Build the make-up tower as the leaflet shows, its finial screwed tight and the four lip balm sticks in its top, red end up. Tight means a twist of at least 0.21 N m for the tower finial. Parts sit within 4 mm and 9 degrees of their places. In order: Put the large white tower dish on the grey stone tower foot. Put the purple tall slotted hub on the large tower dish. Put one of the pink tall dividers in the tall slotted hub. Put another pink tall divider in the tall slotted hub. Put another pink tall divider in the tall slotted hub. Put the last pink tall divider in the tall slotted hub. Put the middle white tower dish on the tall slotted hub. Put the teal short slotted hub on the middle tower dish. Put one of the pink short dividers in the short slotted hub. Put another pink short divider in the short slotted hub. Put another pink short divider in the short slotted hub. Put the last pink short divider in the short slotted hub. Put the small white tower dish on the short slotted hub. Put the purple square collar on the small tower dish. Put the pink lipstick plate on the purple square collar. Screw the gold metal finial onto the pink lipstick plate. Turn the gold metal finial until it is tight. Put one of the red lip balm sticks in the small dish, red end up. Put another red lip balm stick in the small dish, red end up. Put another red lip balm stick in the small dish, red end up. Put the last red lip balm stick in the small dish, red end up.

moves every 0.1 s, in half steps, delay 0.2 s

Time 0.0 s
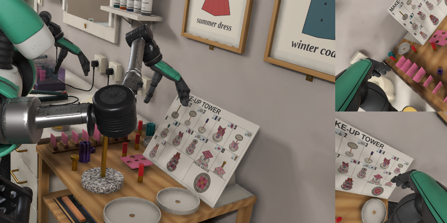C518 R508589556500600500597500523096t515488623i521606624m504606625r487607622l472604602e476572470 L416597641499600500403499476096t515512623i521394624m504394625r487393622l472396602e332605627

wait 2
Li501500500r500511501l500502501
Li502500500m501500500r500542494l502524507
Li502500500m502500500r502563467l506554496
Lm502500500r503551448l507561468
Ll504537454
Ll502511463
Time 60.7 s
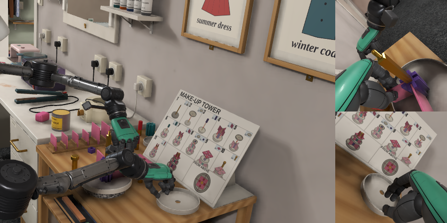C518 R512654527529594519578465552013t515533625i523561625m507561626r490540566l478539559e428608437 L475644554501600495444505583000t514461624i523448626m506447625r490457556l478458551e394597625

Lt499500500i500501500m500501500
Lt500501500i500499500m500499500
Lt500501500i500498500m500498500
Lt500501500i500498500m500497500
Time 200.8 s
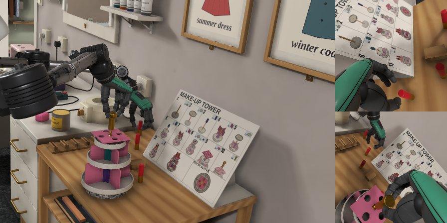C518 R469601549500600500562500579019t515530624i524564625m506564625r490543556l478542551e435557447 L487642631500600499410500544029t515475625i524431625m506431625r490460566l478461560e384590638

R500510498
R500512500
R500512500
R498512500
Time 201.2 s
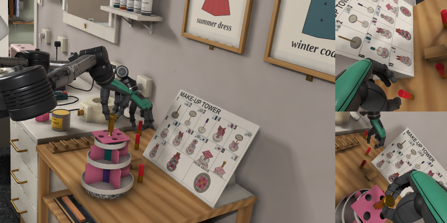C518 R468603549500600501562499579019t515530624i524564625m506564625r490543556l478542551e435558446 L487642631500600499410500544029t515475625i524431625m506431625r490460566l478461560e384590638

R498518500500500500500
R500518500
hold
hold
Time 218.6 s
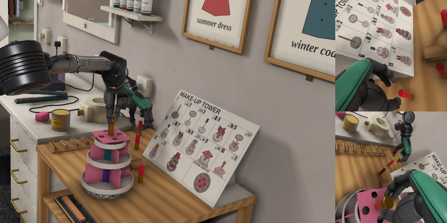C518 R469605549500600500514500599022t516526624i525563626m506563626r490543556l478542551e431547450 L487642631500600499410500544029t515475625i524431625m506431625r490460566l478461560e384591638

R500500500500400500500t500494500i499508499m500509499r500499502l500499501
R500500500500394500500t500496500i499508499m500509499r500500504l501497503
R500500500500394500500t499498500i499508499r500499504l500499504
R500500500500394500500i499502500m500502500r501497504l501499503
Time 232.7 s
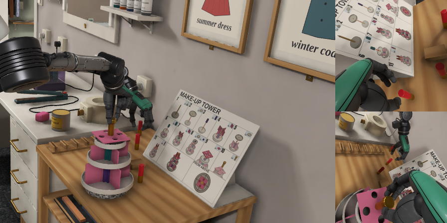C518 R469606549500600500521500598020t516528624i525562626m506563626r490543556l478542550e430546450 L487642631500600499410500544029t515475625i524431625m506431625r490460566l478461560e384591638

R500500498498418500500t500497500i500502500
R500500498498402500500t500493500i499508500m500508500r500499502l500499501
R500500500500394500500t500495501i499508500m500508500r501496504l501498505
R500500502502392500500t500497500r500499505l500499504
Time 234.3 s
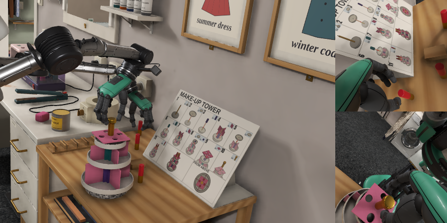C518 R468606549501600501432501427037t515521624i524572626m506572625r490540566l479539560e435547504 L487642631499600499410500544029t515475625i524431625m506431625r490460566l478461560e384591638

R500498498500394498500
R500498500500394498500
R500498500500402498500
R500498500500420498500
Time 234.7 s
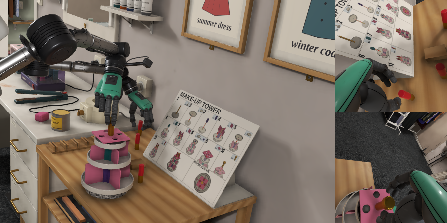C518 R469606549500600500504500400037t515521624i524572626m506572625r490540566l479539560e432540501 L487642631500600499410500544029t515475625i524431625m506431625r490460566l478461560e384591638

R500498500500446498500
R498498500500476500500
hold
hold
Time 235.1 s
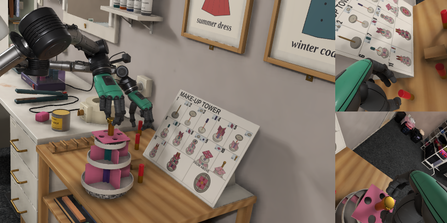C518 R469605549501600500559500420037t515521624i524572626m506572625r490540566l479539560e431536491 L487642631500600499410500544029t515475625i524431625m506431625r490460566l478461560e384591638

hold
Rt500504500i500494500m500495500
hold
Rt500504500i500494500m500495500
Rt499503500i500494500m500495500
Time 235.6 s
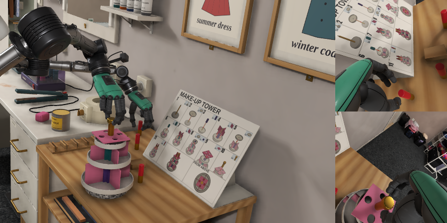C518 R469605549501600500561500421035t515522624i524571626m506571625r490540566l479539560e431536490 L487642631500600499410500544029t515475625i524431625m506431625r490460566l478461560e384591638

Rt499503500i500494500m500495500
Rt500503500i500494500m500495500
Rt500499500i500499500m500495500
Rt500503499i499497499m500498499
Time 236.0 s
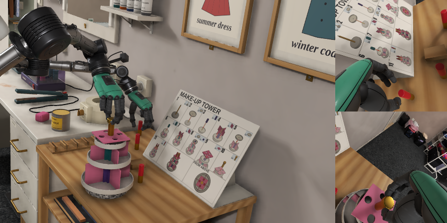C518 R469605549501600500561500421023t515526624i524563626m506564625r490540566l479539560e431536490 L487642631500600499410500544029t515475625i524431625m506431625r490460566l478461560e384591638

Rt501510498i499494498m500496498r500500498l500501498
Rt501513497i499493498m500496497r500500497l501500497
R500500500500510500500l501501497
R500500500500534500500t501512497i498493498m499494498r500500497l501501497e497502526
R500500500500562500500t501512497r500500497
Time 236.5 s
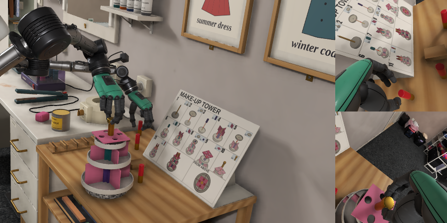C518 R469605549501600500561500421020t515527624i524562626m507562625r490540564l479539558e431536490 L487642631500600499410500544029t515475625i524431625m506431625r490460566l478461560e384591638

R500500500500586500500l500500498
R500500500500602500500t502513497i499492498r500500497l500500498
R500500500500608500500t503515496i499491497m500493497l500500498
R500500500500608500500t503517496i499490497m500492497r500501497l500501498e513536532
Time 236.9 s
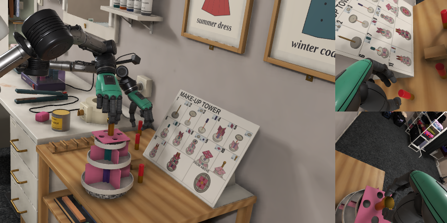C518 R469605549501600500523500403020t514527624i524561626m506562625r490540561l479540555e431538498 L487642631500600499410500544029t515475625i524431625m506431625r490460566l478461560e384591638

R500500500500608500500l500501498e509526522
R500500500500608500500
R500500500502608500500r499501499l500501499e533534469
R502502500502608500500e542542441
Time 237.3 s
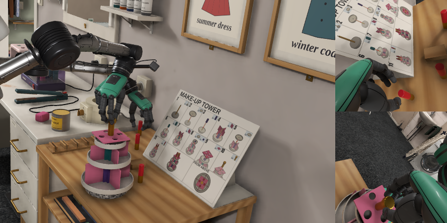C518 R468605549501600499447500415019t514528624i525561626m506562625r490541558l479541552e434546505 L487642631500600499410500544029t515475625i524431625m506431625r490460566l478461560e384591638

R502500498502608500500
R502500498502608500500t504516495m500491496r500501499
R502502498502608498500e507492402
R502502498502610498500e505500388
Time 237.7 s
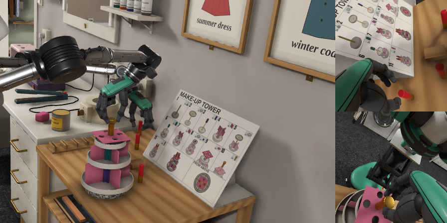C518 R468606549501600499402501479019t514529624i525561626m506563625r490542557l478542551e440552495 L487642631500600499410500544029t515475625i524431625m506431625r490460566l478461560e384591638

R502500498502610500500
R502500496502610500500e483496386
R502500496502608498500i497489496r500501499e475498391
R502500496502608498500e469500399
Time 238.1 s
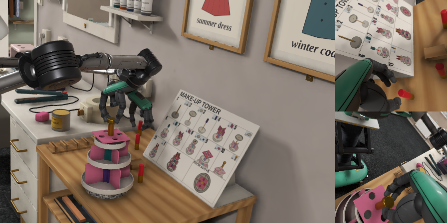C518 R468606549501600498417501556019t515529624i525561626m506562625r490542556l478542551e441550474 L487642631500600499410500544029t515475625i524431625m506431625r490460566l478461560e384591638

R502500496502608498500e464490419
R500500496502598498500e460476443
R500500496502576498500e467478463
R500500498502548496500e479486479
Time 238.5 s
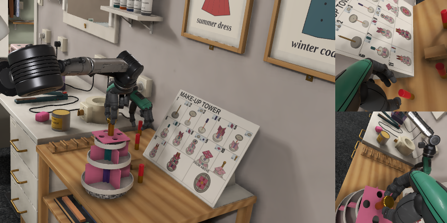C518 R469606549499600498483501599019t515529624i525562626m506562625r490543556l478542551e435549455 L487642631500600499410500544029t515475625i524431625m506431625r490460566l478461560e384590638

R500500498500522496500
R500500496500506498500
hold
hold
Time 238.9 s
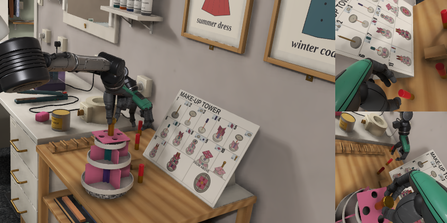C518 R469606549500600500522500598019t515529624i525562626m506562625r490543556l478542551e430546450 L487642631500600499410500544029t515475625i524431625m506431625r490460566l478461560e384591638

R502500496502494510500t501509498i498493498m500495498
R504500496505490522500t500501500i500499500m500499500
R506502498505488528500t500499500i500501500m500501500
R506504498503486532500t500499500i500501500m500502500
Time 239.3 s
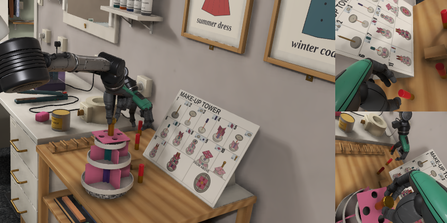C518 R469606549497600501521500598019t515529624i525562626m506563625r490543556l478542551e431547450 L487642631500600499410500544029t515475625i524431625m506431625r490460566l478461560e384591638

R506504498503482542500t500498500i500502500m500502500
R508506500504478552500t500497500m500502500
R508506502504476558500t500493500i500509499m500508500r500499502l500499501
R508506502502476560500t499495500i499508499m500508500r500498506l500498505
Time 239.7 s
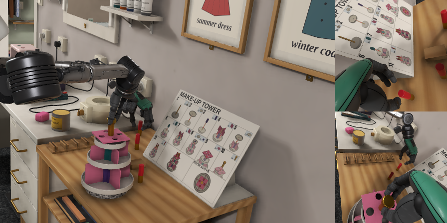C518 R469606549472596502512501599024t516527624i525565626m506565625r490543556l478542551e437554454 L487642631500600499410500544029t515475625i524431625m506431625r490460566l478461560e384591638

R508506504498476560500i499506499r500499504l500499503
R506508506496476558500i499501500m500501500r500497504l501498505
R502508506495480548500r500498504l501499504
R500506502495484536500
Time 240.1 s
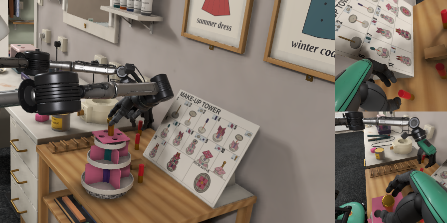C518 R470607549434575495494501600037t515521624i524573625m506573625r490541560l478540555e446565470 L487642631500600499410500544029t515475625i524431625m506431625r490460566l478461560e384591638

R498502500497490520500
R498500500r500500502l500500501
Rl500500501
Rr500501501
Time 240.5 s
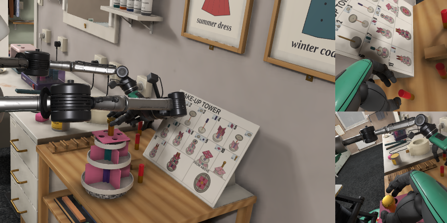C518 R469607549417554485482500598037t515521624i524573626m506573625r490539564l479539558e448575485 L487642631500600499410500544029t515475625i524431625m506431625r490460566l478461560e384591638

Rr500501501
hold
Rt500505500i500494500m500495500
hold
Ri500494500m500495500
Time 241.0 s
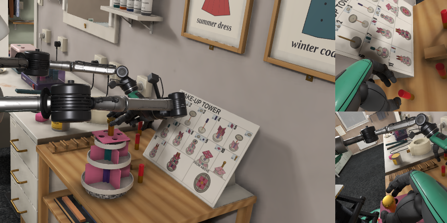C518 R469607549417554485482501598037t515521624i524572626m506573625r490540566l479539559e448575485 L487642631500600499410500544029t515475625i524431625m506431625r490460566l478461560e384591638

Rt500504500i500494500m500495500
Rt500504500i500494500m500495500
Rt500504500i500496500m500499500
Rt500504499i499496499m500497499
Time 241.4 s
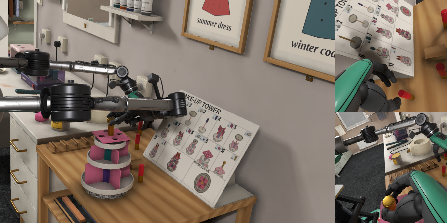C518 R469607549417554485482501598024t515527624i524565626m506567626r490540566l479539559e448575485 L487642631500600499410500544029t515475625i524431625m506431625r490460566l478461560e384591638

Rt502517495i498490497m500491496r500500498l500500498
Rt503529489i497484494m499485493r500500497l501500497
Rt503532487i497482493m499484493
R500500500500504500500t503532487i497481493m499483493r500500497l501501497
R502502500500508500500m500484493r500500497
R502504496500522500500l500500498
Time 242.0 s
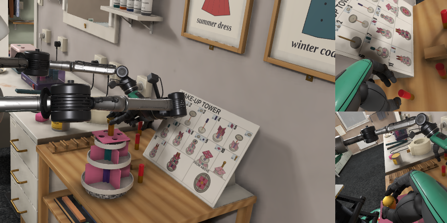C518 R469607549417554485482501598019t515530624i523563626m505564625r490540563l479539557e448575485 L487642631500600499410500544029t515475625i524431625m506431625r490460566l478461560e384591638

R502502494500546500500m501486494r500500497l500500498
R500502490500564500500
R500502488500570500500r500501497l500501498
R498502488500570500500e452480371
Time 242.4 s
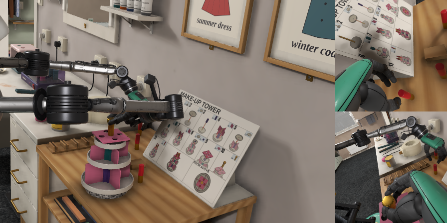C518 R469608549416554499500501600018t516529624i524563626m505562625r490540560l479540554e448573474 L487642631500600499410500544029t515475625i524431625m506431625r490460566l478461560e384591638

R496502490500570500500e444484384
R496502490500568500500t501531487r499501499l500501498
R496502492502560498500
R494502494502552498500
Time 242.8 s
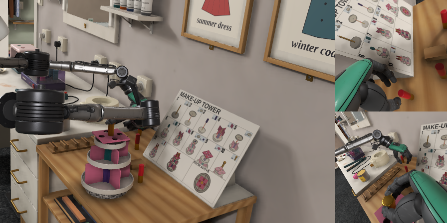C518 R469608549426554540548501588019t516529624i524563626m506563625r490541558l479541552e438569447 L487642631499600499410500544029t515475625i524431625m506431625r490460566l478461560e384591638

R496502496500534500500r500501499
R498502498500514500500
R500502500
hold
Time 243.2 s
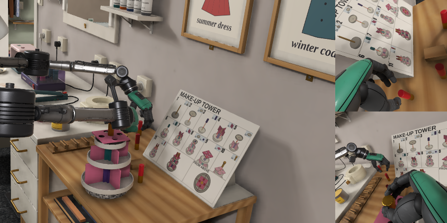C518 R469608548446554564577500564018t516530624i524563626m506563625r490542557l478542551e429565435 L487642631500600499410500544029t515475625i524431625m506431625r490460566l478461560e384590638

Rt501527490i497483494m499487494r500501500
Rt500512497i499493498m500495498
R502502500500496500500t500499500i500501500m501500500r500499500
R502502500498494500500t500499500i500501500m501501500r500499500
R500500502498492498500t500498500i500501500m500502500
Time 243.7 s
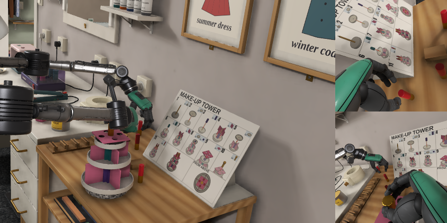C518 R469608548447554565577500564020t516529624i524564626m506564626r490543556l478542551e428564435 L487642631500600499410500544029t515475625i524431625m506431625r490460566l478461560e384590638

R502498504498480496500t499499500i500502500m500502500
R504496504498462496500t499497500i499505500m500505500e531492545
R506496506496440494500t499493500i499508499m500507500r500498503l500499503
R506494512494422490500t499494500i500506499r500499506
